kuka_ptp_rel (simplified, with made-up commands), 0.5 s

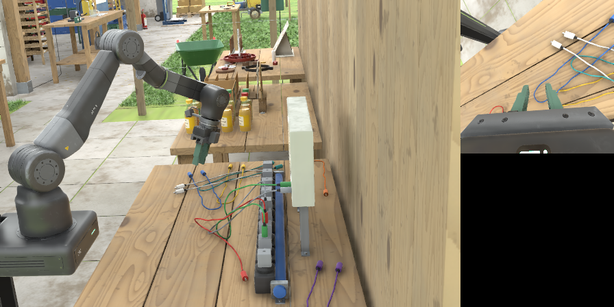R joints -49 55 60 9 82 -110, 452 404 149, -31 -11 -94, 37 90 -23, 33. Torso joints 503. Base. Camera 742 -1509 794, -9 95 -31, 100 7 -7

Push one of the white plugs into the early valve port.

PTP_REL {A1 -7.78, A2 10.47, A3 -15.51, A4 4.05, A5 15.28, A6 -31.04}
